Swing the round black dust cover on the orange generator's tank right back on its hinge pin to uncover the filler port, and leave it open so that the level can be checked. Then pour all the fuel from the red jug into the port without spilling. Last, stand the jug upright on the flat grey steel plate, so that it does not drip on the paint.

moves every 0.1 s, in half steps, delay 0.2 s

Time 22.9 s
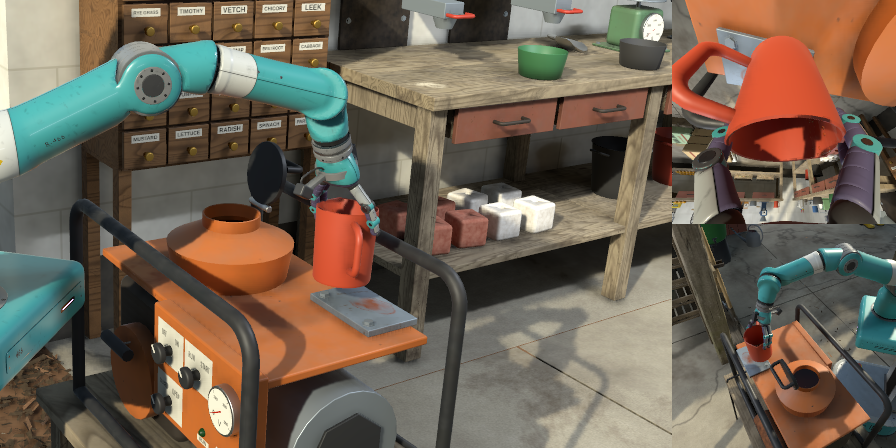C521 R512644627523593529424499565094t500446624i510553624m490555624e438582585

R526532491502508499500t500518503i500468501m500483504
R514526496500504500500
R506520499
R502512499
Ri500471501m500485503
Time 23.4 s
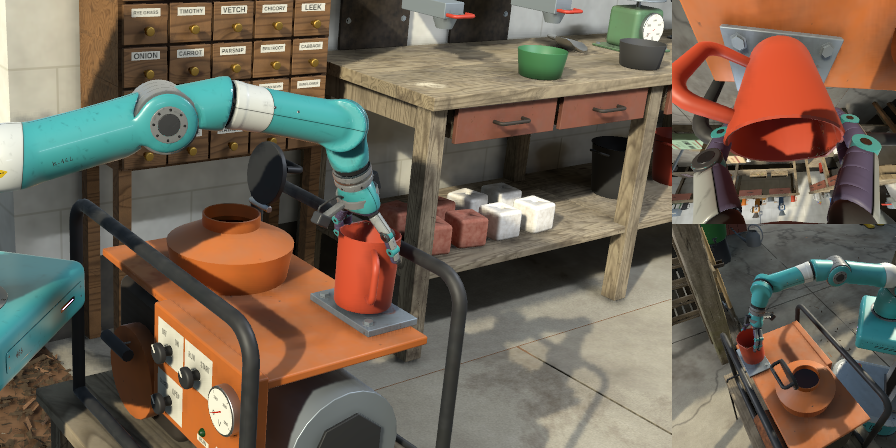C521 R520652624525592530430496572094t500445623i510552624m490554625e444595584

hold
hold
hold
Rt500496501i500501502m500502501
Rt500495500i500507499m500507499
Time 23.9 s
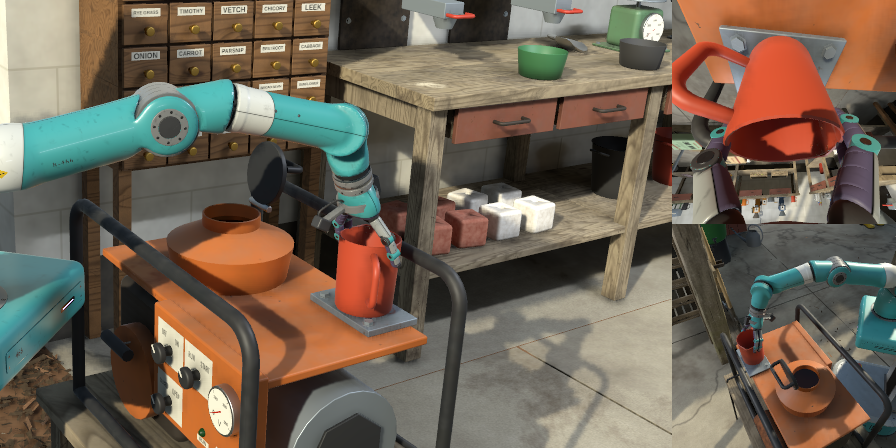C521 R520653624526592530430496571094t500444623i510551624m490554625e444596584

Rt500498501i500508498m500508498
Rt500500501i500512496m500509496
Rt500499500i500511496m500509496
Rt500495498i500507498
Rt500493496i500504499m500503499
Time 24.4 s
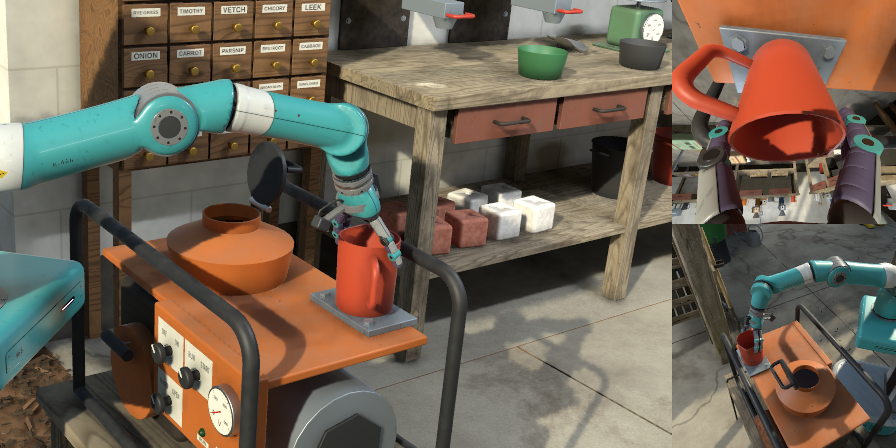C521 R520653624526592530430496572106t500438623i510563622m490565622e444595584

Rt500492496i500504499m500503499
Rt500493496m500502499
Ri500502499
Ri500501499
hold
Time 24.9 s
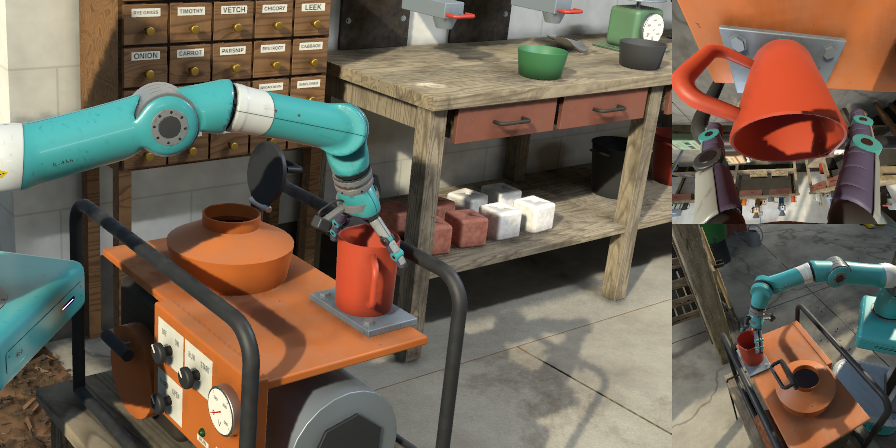C521 R520653624526592530430496571106t500429619i510571620m490571620e444596584

hold
R495480493
R489456485
R481430478
R480414474
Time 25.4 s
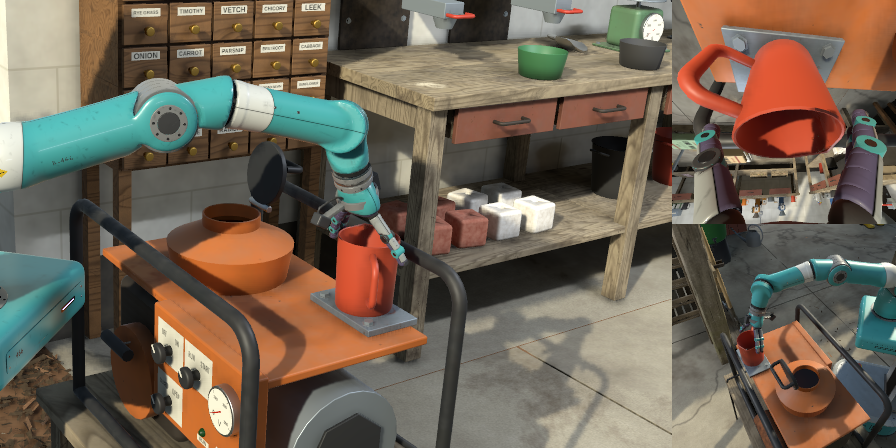C521 R520651623526592530430496571106t500428618i510571619m490572619e444594584

R481406476
R481410478
R484428483
R488450488
R495474493
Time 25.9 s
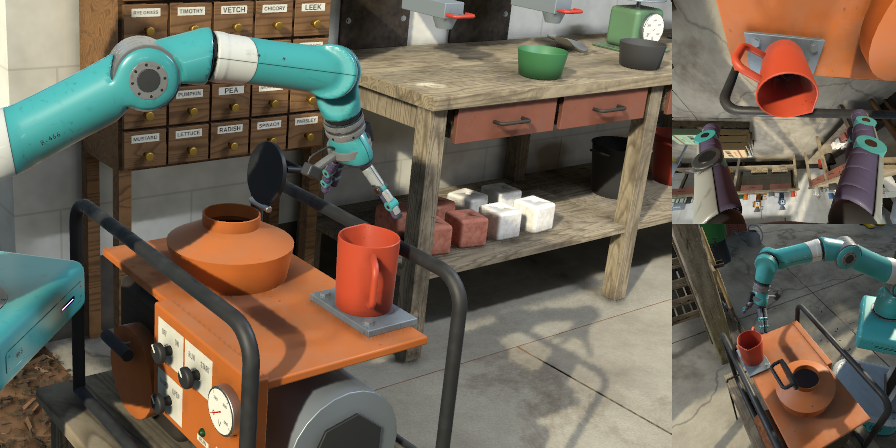C521 R515629617526592530430496572106t500428618i510571619m490572619e438579579

hold
hold
hold
hold
hold
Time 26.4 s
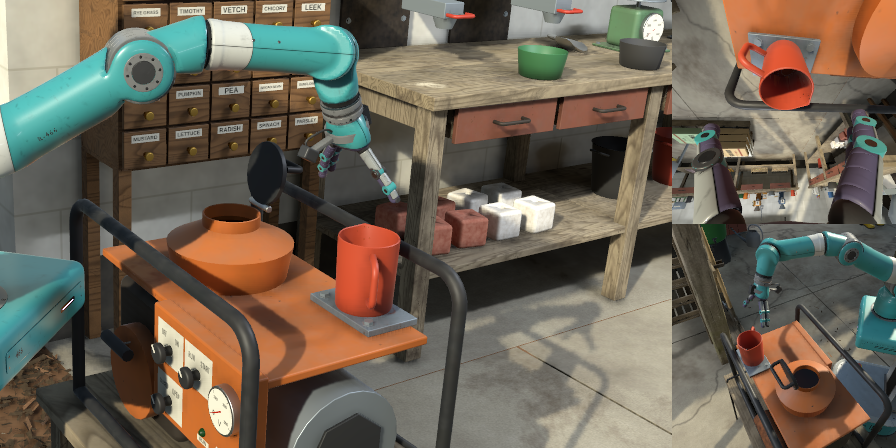C521 R514624616526592530430496571106t500428618i510571619m490572619e437577578

hold
hold
hold
hold
hold
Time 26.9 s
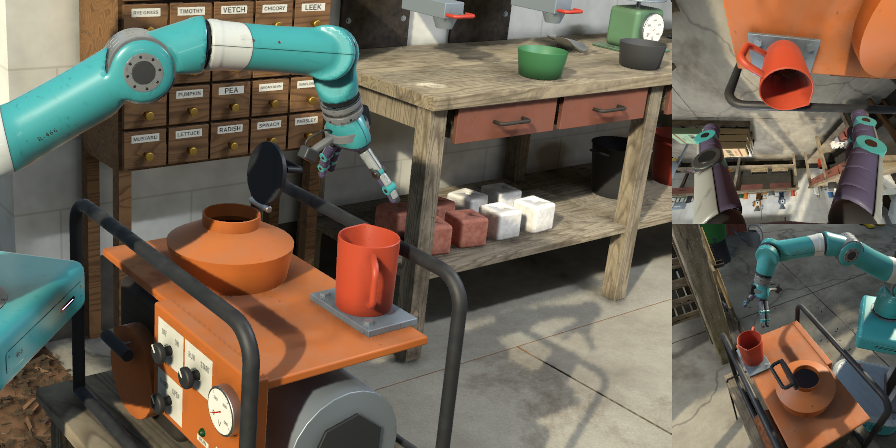C521 R514624616526592530430496571106t500428618i510571619m490572619e437577578

hold
hold
hold
hold
hold
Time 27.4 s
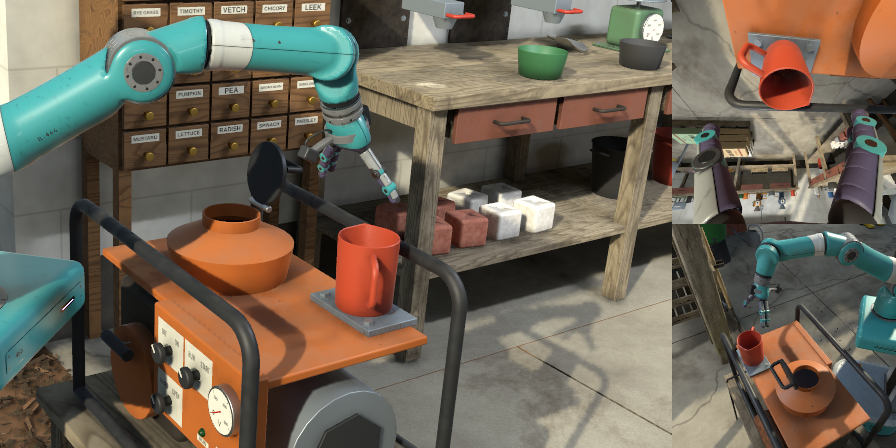C521 R514624616526592530430496571106t500428618i510571619m490572619e437577578

hold
hold
hold
hold
hold
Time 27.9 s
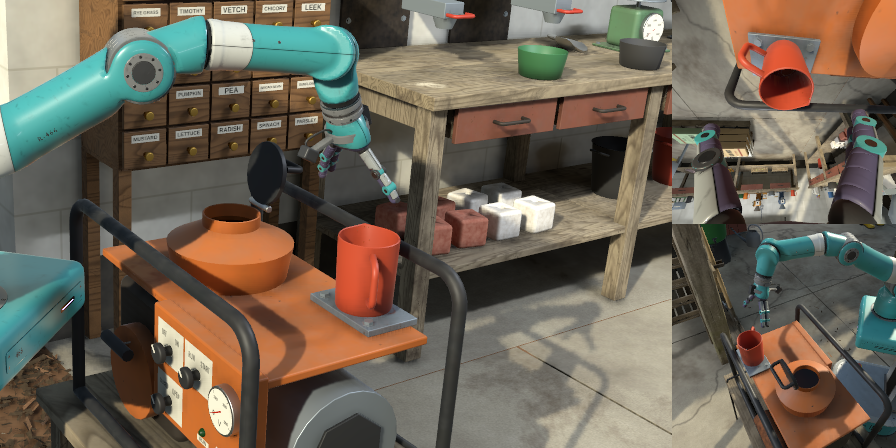C521 R514624616526592530430496571106t500428618i510571619m490572619e437577578

done
